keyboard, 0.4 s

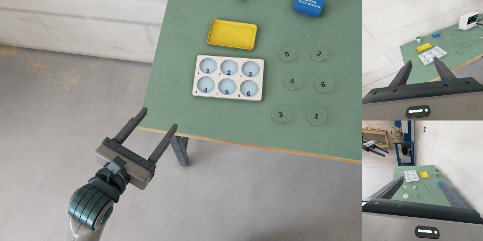R 488 678 369, -81 36 47, 51 2 86, 128. L -133 785 277, 43 39 81, 86 8 -50, 74. Camera 989, -9 94 33, 100 10 0

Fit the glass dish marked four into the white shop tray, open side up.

L> d83 f22 w36 k2 e3 j1
